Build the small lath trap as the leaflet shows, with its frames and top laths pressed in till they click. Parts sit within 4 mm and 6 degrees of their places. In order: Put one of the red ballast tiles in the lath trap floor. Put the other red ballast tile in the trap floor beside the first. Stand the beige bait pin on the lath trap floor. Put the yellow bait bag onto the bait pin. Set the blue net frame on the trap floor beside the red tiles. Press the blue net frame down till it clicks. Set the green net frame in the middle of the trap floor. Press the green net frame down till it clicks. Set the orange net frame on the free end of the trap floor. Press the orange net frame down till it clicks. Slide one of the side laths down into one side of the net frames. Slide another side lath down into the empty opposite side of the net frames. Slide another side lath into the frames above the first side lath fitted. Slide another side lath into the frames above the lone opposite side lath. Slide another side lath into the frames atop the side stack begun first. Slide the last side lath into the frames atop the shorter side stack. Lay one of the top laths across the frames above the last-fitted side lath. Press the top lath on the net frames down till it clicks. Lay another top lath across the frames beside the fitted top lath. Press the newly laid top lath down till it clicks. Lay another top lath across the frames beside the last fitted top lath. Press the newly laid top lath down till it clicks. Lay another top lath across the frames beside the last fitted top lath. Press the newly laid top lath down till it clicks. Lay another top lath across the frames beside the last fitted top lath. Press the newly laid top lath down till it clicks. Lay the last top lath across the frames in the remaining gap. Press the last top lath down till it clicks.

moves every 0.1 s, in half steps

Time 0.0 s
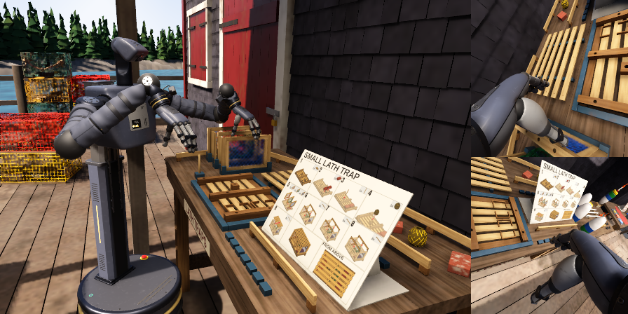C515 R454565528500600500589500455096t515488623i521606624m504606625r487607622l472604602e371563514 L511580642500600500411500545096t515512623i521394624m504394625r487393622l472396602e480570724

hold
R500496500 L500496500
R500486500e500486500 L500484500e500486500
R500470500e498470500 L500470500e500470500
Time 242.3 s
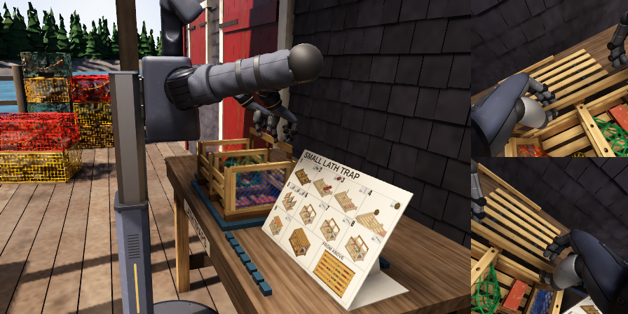C515 R543567558492600504594506534026t515526624i524567625m507567625r490540566l479539560e542498471 L529569597504595470405495468004t515464624i524445625m506445625r490457556l478458551e477510679

R500518500 L500500500
hold
R500500500
Rt500505500i500496500m500495500
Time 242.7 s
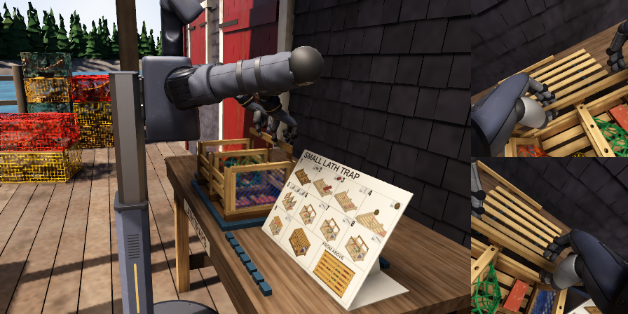C515 R543569558492600505594506534026t515526624i524567625m507567625r490540566l479539560e542499471 L529569597504595470405494468004t515464624i524445625m506445625r490457556l478458551e477510679

hold
Ri500496500m500495500
Rt500504500i500496500m500495500
Ri500496500m500495500
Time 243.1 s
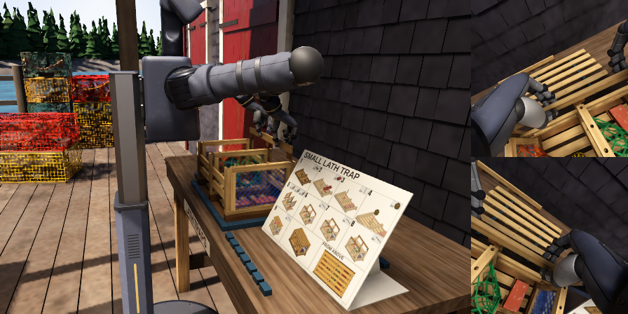C515 R543569558492600505594506534015t515531624i524562625m507561625r490540566l479539560e542499471 L529569597504595470405494468004t515464624i524445625m506445625r490457556l478458551e477510679

Rt500504500i500495500m500495500
Rt500504500i500495500m500495500
Rt500504500i500495500m500495500
Rt500499500i500495500m499500500
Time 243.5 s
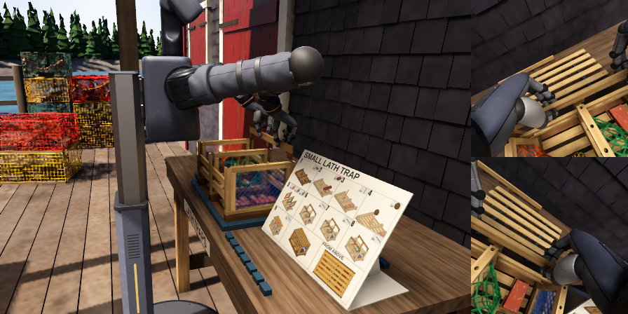C515 R543569558492600505594506534007t515534625i524556626m507556626r490540566l479539560e542499471 L529569597504595470405494468004t515464624i524445625m506445625r490457556l478458551e477510679

Ri500495500
Rt501509498i499497499m499496498r500500499l500500499
Rt501518494i498495497m500492496r500500497l500500497
Rt502524491i498492496m500489495
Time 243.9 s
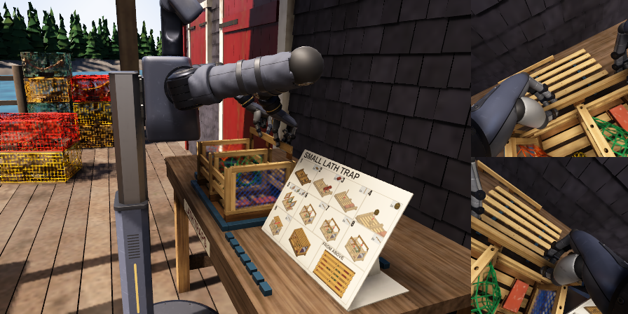C515 R543569558492600505594506534005t515535625i524555626m506555625r490540565l479539559e542499471 L529569597504595470405494468004t515464624i524445625m506445625r490457556l478458551e477510679

Rt502521492i498491496r500500497l501500497
Rr500500497l501501497
Rr500500497
Rr500500497l500500498
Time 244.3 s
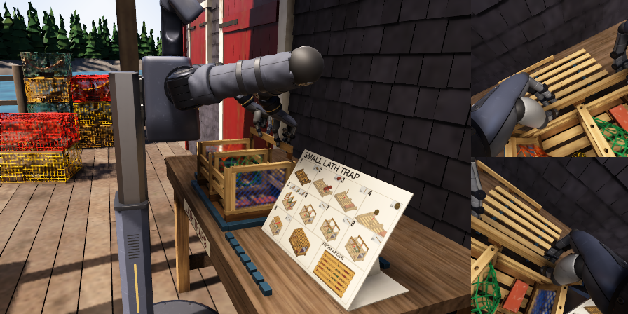C515 R543569558492600505594506534004t515536624i523555625m507554625r490540561l479540555e542499471 L529569597504595470405494468004t515464624i524445625m506445625r490457556l478458551e477510679

Rr500500497l500500498
hold
hold
Rr500501498l500501498 L500500500501500498500
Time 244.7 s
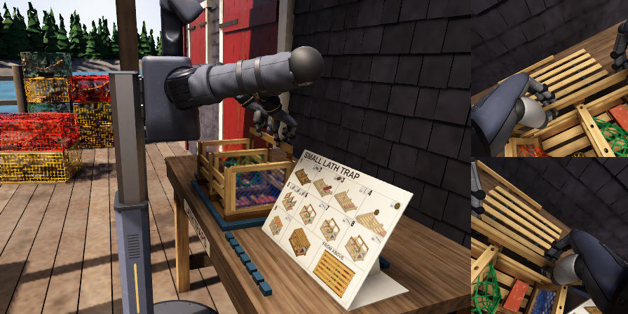C515 R543569558492600505594506534004t515536624i523555625m507554625r490540558l479540553e542499471 L529569597504595470405494468004t515464624i524445625m506445625r490457556l478458551e477510679

R500502500501500498500 L498502499501500496500
R500502500503500497500 L499502498501500496500
R498502499503500497500r499502499l500501499 L501502498501500496500
R500502500501500496500
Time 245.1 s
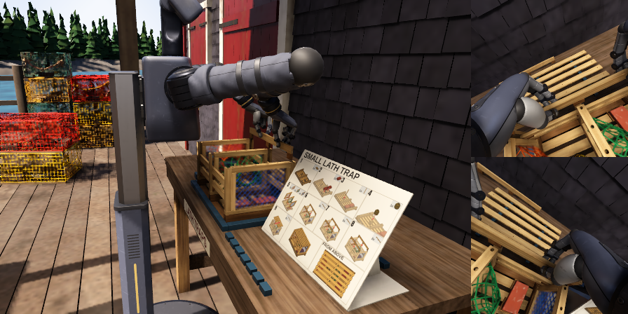C515 R543570558494600506594503534004t515536624i523555625m507554625r490541557l478541551e543500471 L529569597507596471405497468004t515464624i524445625m506445625r490457556l478458551e478511679

R500504500 L498502499501500498500
R500508500 L498506499
R498510499 L500510500
R500508500 L500510500
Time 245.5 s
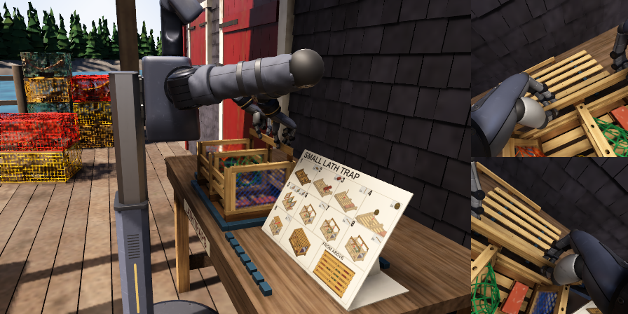C515 R543571558495600506594502534004t515536624i523555625m507554625r490542556l478541551e543501471 L529571597508596472405498468004t515464624i524445625m506445625r490457556l478458551e478512679

R500508500 L500508500e504498495
R500510500 L500508500
R500510500 L500510500
R500510500 L498510499
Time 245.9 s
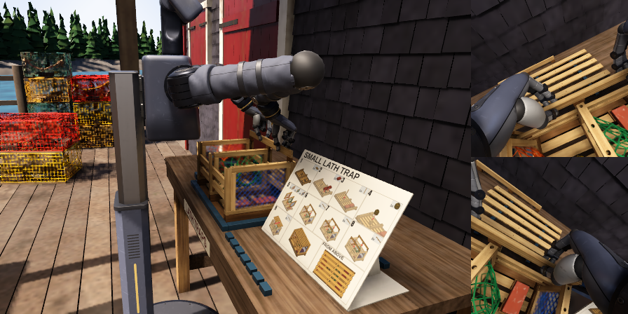C515 R543573558495600506594503534004t515536624i523555625m507554625r490542556l478541551e543502472 L529573597508596472405498468004t515464624i524445626m506445625r490457556l478458551e479513679

R500506500 L500506500
hold
hold
hold
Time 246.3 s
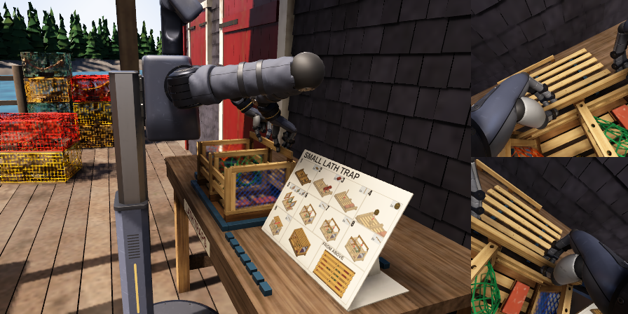C515 R543574558495600506594502534004t515536624i523555625m507554625r490542556l478541551e544503472 L529574597508596472405498468004t515464624i524445626m506445625r490457556l478458551e479513679

R498518499 L498516499
R500534500 L498534499
R500540500 L500540500
R500538500 L500538500
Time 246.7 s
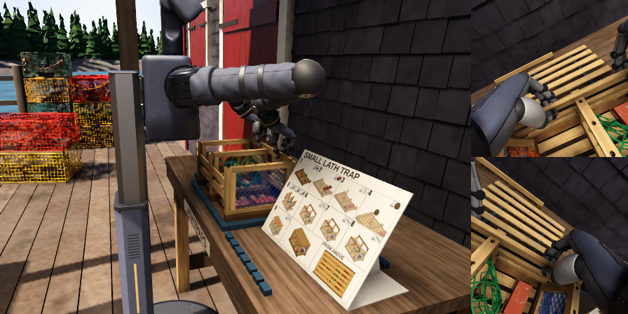C515 R543581558495600506594502534004t515536624i523555625m507555625r490542556l478541551e544507473 L529581597507596472405498468004t515464624i524445625m506445625r490457556l478458551e479517678

R500530500e503516505 L500530500
R500520500e503506505 L500520500e505510497
R500508500 L498508499e506496493
Le503494497
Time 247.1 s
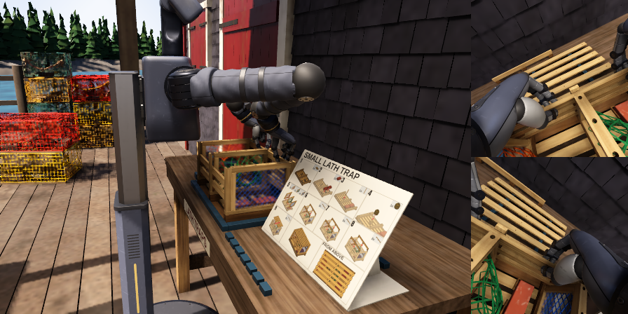C515 R543585558495600506594502534004t515536624i523555625m507554625r490542556l478541551e545509474 L529584596508596472405498468004t515464624i524445626m506445625r490457556l478458551e480519678

L500502500
hold
Rt502515495i499494498m499492496 Lt500487496i498508497m500507497
Rt501505499i500498500m499497499 Lt500495499i499503499m500502499
Rt500499500i500501500m500501500 Lt500501500i500499500m500499500
Rt500498500i500502500m500502500 Lt500502500i500498500m500498500
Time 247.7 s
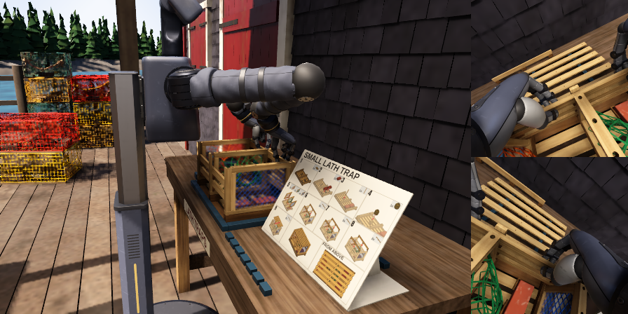C515 R543585558495600506594502534007t515534625i524556626m507556625r490542556l478541551e545509474 L529584597508596472405498468007t515466624i524444626m506444625r490457556l478458551e480519678

Rt500497500i500503500m501503500 Lt500503500i500497500m500497500
Rt500496500i500504500m500504500 Lt500503500i500496500m500496500
Rt500496500i500506500m500507500r500500503l500499504 Lt500504500i500493500m500494500r500500503l500502504
Rt500498500m499505500r500499504l500499503 Lt500501500i500495500r500501504l500501503
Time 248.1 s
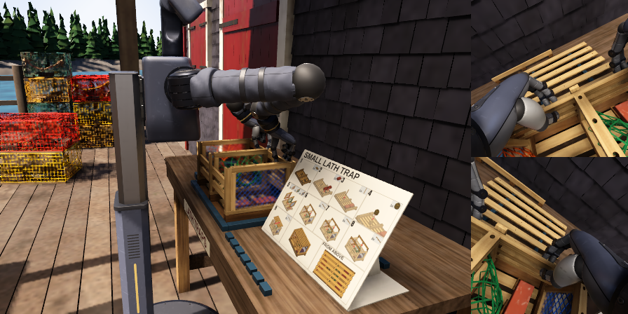C515 R543585558495600506594502534017t515530625i524561625m507562625r490542558l478541553e545509474 L529585597508596472405498468016t515470624i524438626m506439625r490458558l478460553e480520678

Rr500500505l501498505 Lr500502507l501502506
Rt500501500r500500504l500500503 Lr500501504
R500496500r500500504l500500503 L500494500r500499503l500500503
R500472500r500500502l500500502 L500472500r500500502l500500502
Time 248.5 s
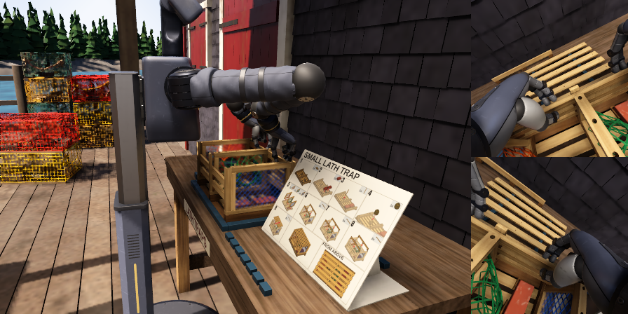C515 R543584558495600506594503534018t515530625i524563626m506563625r490542563l478540557e545509474 L529583597508596472405498468017t515469624i524437626m506437625r490458563l478461558e480519678

R498446499r500500502 L500446500r500500502
R498432499l501500501 L498430499502500501500
R498428499r500499501l501500501e487450486 L496424499r500501501l500500501
R500426500r500499501e485448487 L498424499r500501501
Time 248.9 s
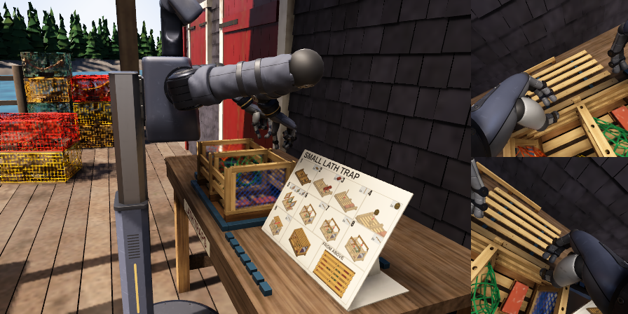C515 R543569558496600506594502534017t515530625i524563626m506563625r490541565l479540558e543501471 L529568597508596472405498468017t515469624i524437626m506437625r490459565l478461559e478511679

R499426502l500500501e485454487 L501424498
R499428502r500499501l500499501e485458487 L501424498
R500428500 L500422500t500503500i500497500m500496501
R501424498 L501420502e484456498
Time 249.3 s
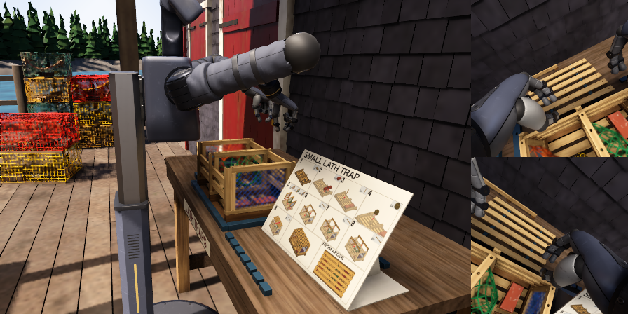C515 R543553558495600506594502534017t515530625i524563626m506563625r490540566l478539560e539491469 L529551596507596472405498468020t515471624i524435626m506435625r490460566l478461560e476501679

R501420496 L503418503t500503500m500497500e482454499
R508412488 L515420515e477462500
R515408475 L529430529
R524428459 L548470549502500501500
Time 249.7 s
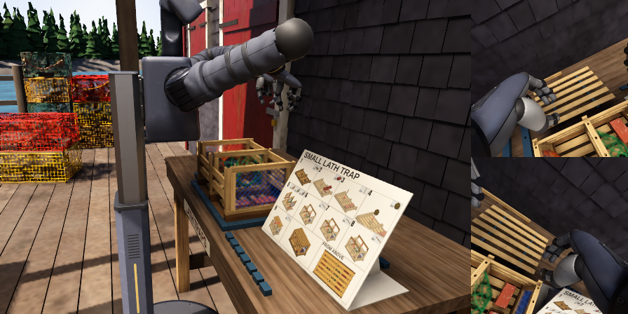C515 R545533554496600506594502534017t515530625i524563626m506563625r490540566l478539560e533484463 L534535601508596472405498468024t515473624i524434626m506434625r490460566l478461560e471494679

R532458445498502499500 L565516564
R535486443 L568548567
R534504447498502499500e476522452 L565564564502500501500
R531516451e477524456 L558570560
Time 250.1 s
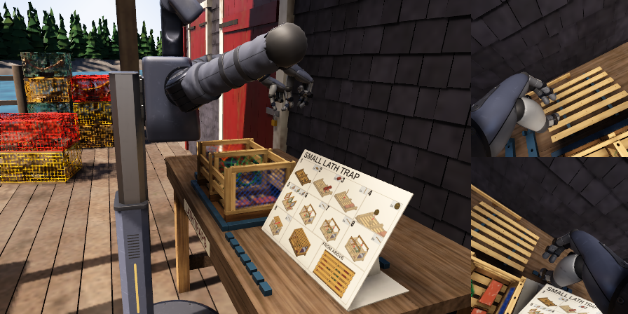C515 R552531542496600505595502533017t515530625i524563626m506563625r490540566l478539560e527488451 L548546615506596474405497468024t515473624i524434626m506434625r490460566l478461560e469501682

R528518452e477526458 L554574557502498501500
R526522451499502498500 L553576555
R526526453 L552578552502500499500e511530499
R525530455 L552580552502500499500e511528499
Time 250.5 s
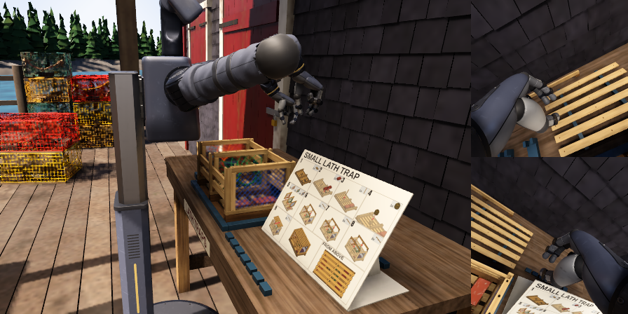C515 R558536532497600505595502532017t515530625i524563626m506563625r490540566l478539560e522494443 L560563628506597475405497468024t515473624i524434626m506434625r490460566l478461560e470509683

R527528456498502499500 L552578552e519528493
R527528456 L552578552502500501500
R526528453 L552578552
R526526453 L552578552502498499500
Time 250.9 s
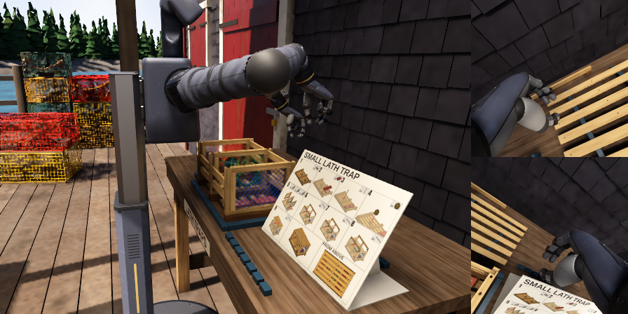C515 R564543521497600504595502531017t515530625i524563626m506563625r490540566l478539560e517502436 L572580640505597476405497468024t515473624i524434626m506434625r490460566l478461560e475516681

R525526455499502498500 L552578550
R525528455e475514478 L552578550
R525528455e474512480 L550576552502500501500
R522522460e480520484 L544566544
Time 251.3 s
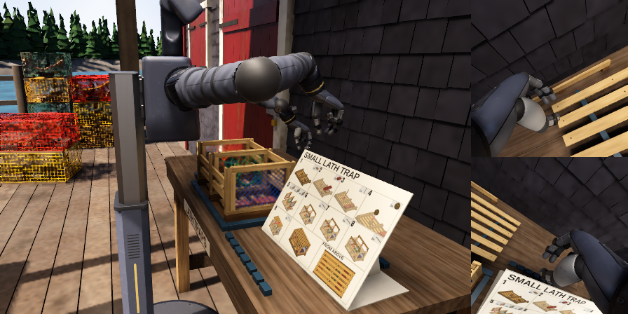C515 R570549512498600503595501530017t515530625i524563626m506563625r490540566l478539560e511506431 L583597651505597477406497467024t515473624i524434626m506434625r490460566l478461560e482523676

R518518468498502499500e485516487 L534552533
R509510482 L520528518
hold
hold
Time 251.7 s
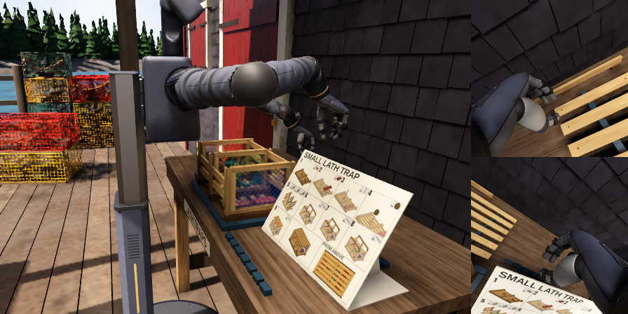C515 R572551508498600503596501529017t515530625i524563626m506563625r490540566l478539560e509508429 L586602654505597477406497467024t515473624i524434626m506434625r490460566l478461560e486528673

hold
R500500500
hold
hold
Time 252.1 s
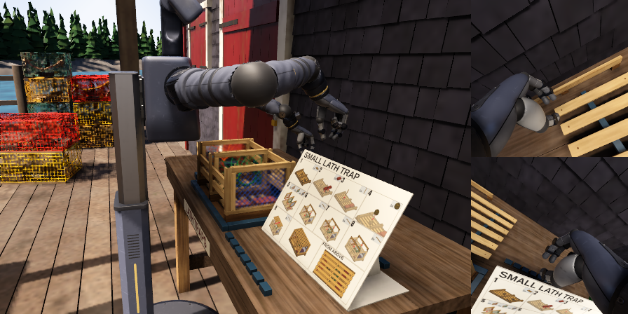C515 R572551508498600502596501529017t515530625i524563626m506563625r490540566l478539560e509508429 L586602654505597477406497467024t515473624i524434626m506434625r490460566l478461560e486528673

R502500501 L500500500
L500500500
hold
hold
B501500500
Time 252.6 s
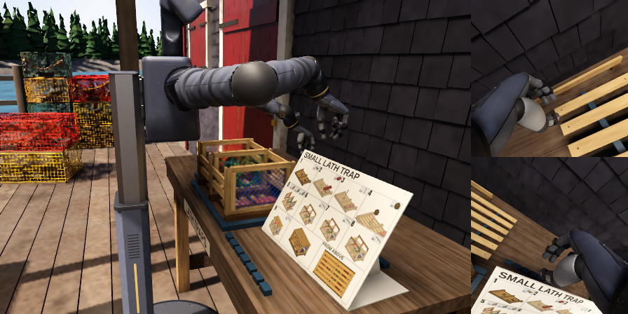C515 R572551508498600502596501529017t515530625i524563626m506563625r490540566l478539560e510508429 L587602654505597477406497467024t515473624i524434626m506434625r490460566l478461560e486528673

B509500501
B520500502
B525500502
B519500502
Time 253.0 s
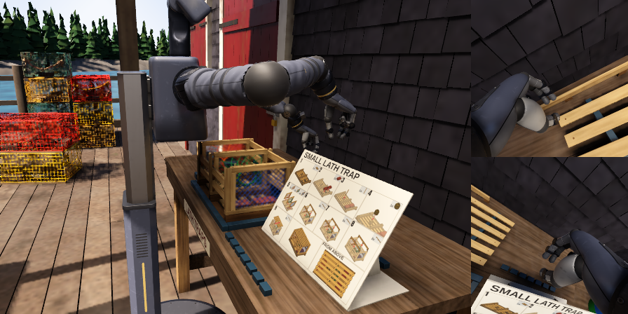C515 R580551511498600502596501530017t515530625i524563626m506563625r490540566l478539560e517508431 L594602657505597477406497467024t515473624i524434626m506434625r490460566l478461560e493528675

hold
hold
hold
hold
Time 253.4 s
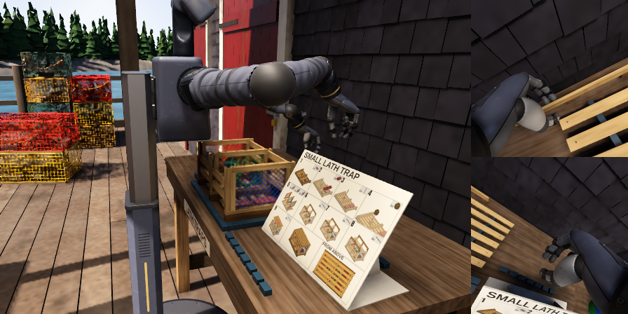C515 R580550511498600503595501530017t515530625i524563626m506563625r490540566l478539560e519508432 L594602657506597478406498467024t515473624i524434626m506434625r490460566l478461560e494528676

hold
hold
hold
hold
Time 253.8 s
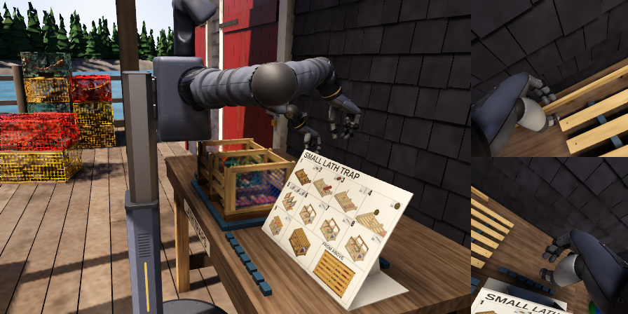C515 R582551512498600502595501530017t515531625i524563626m506563625r490540566l478539560e519508432 L595603658505597477406497467024t515473624i524434626m506434625r490460566l478461560e494528675

hold
R500504485499502498500 L511518514502500501500
R512516474497502497500 L531546530504500501500
R520520473496502499500 L538556534503500503500
